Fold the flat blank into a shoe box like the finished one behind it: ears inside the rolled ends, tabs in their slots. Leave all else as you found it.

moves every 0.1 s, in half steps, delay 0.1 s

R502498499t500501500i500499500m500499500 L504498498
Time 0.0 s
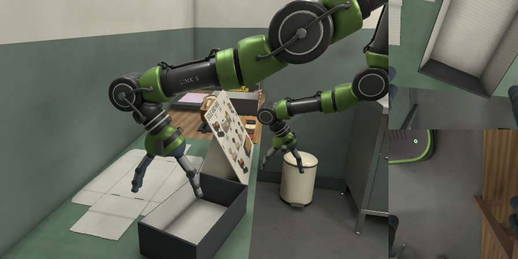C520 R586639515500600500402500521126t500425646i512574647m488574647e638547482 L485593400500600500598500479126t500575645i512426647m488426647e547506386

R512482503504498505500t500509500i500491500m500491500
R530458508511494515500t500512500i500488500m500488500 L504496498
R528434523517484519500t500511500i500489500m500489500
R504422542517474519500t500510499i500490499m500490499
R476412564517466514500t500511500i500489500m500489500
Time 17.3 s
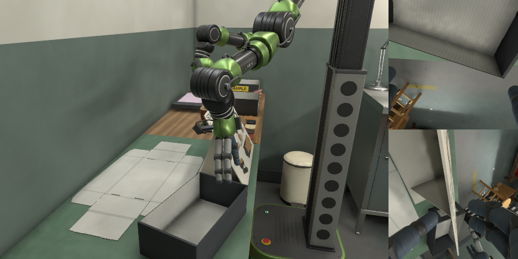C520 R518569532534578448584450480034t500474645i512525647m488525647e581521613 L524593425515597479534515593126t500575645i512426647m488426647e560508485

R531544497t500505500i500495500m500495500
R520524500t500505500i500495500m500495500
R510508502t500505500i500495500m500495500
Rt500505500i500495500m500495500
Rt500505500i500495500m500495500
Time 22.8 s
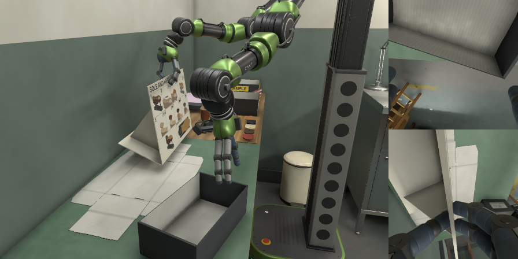C520 R472561563506589455596482477000t500492644i512506646m488506646e564512623 L524593425515597480534514593126t500575645i512426647m488426647e560508485

R498496617
R509498621
R515496621
R522496622
R524496621t500518491
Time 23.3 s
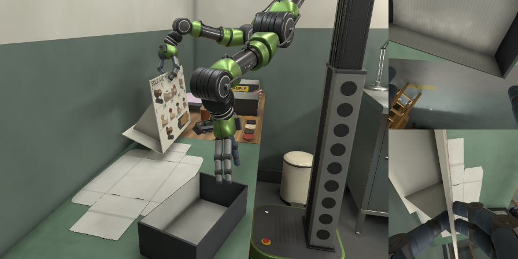C520 R472561588505589455596483477000t500492644i512506646m488506646e569522636 L524593425515597480534514593126t500575645i512426647m488426647e560508485

R528498621
R530498620
R532498619
R533498617
R534498614
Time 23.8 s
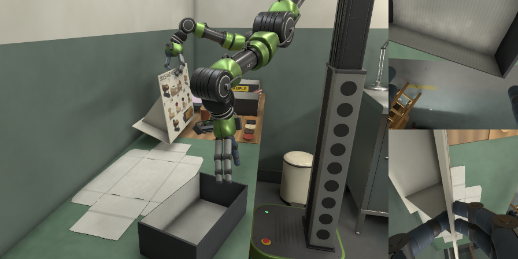C520 R477561614505589455596483477000t500492644i512506646m488506646e576529647 L524593425515597480534514593126t500575645i512426647m488426647e560508485

R534500614
R534504610
R533508606
R528508591
R528510577
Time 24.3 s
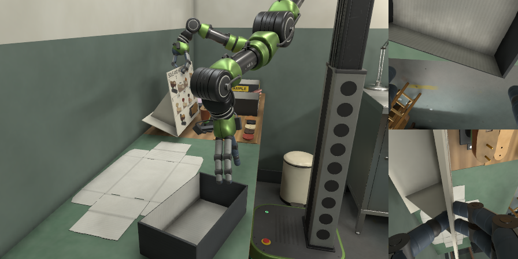C520 R483562635505589455596483477000t500492644i512506646m488506646e581533655 L524593425515597480534514593126t500575645i512426647m488426647e560508485

R530512561
R536516550
R534520535
R529518524
R519518513
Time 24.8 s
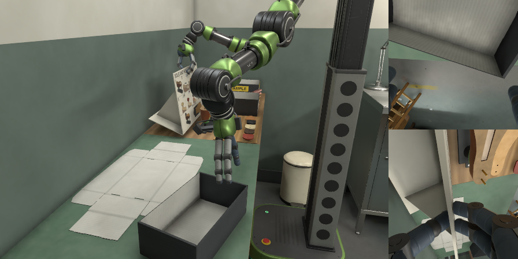C520 R490565649505589455596483477000t500492644i512506646m488506646e586536659 L524593425515597480534514593126t500575645i512426647m488426647e560508485

R510514507
R503512503
R501512502
R491512504499500498500
R477512508498500495500
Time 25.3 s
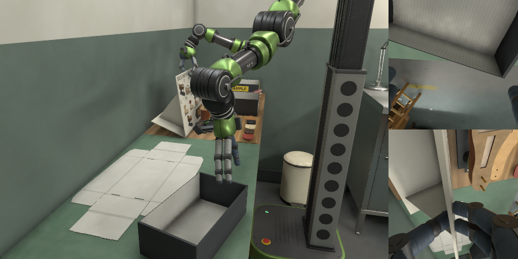C520 R491569650506589455596483477000t500492644i512506646m488506646e589537660 L524593425515597480534514593126t500575645i512426647m488426647e560508485

R457510513498500490500
R446512516496500486500
R441516516498500486500
R443518515498500486500
R449518514497500488500
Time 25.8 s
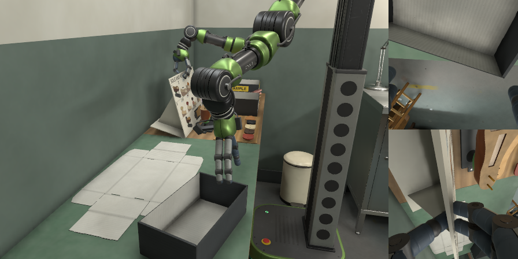C520 R481573652514587453594474478000t500492644i512506646m488506646e574527662 L524593425515597480534514593126t500575645i512426647m488426647e560508485

R457518513497500488500
R464516512498500490500i500485492
R467516510499500492500
R471516509499500494500
R477514508499500494500
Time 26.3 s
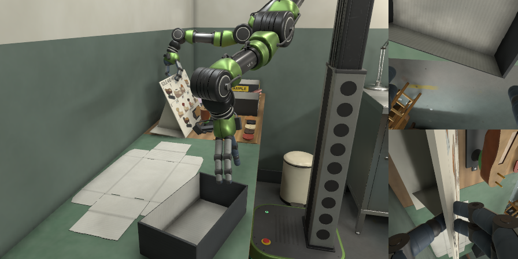C520 R472577655521585451591465479000t500492644i512507646m488505645e560514665 L524593425515597480534514593126t500575645i512426647m488426647e560508485

R487508506
hold
hold
hold
hold
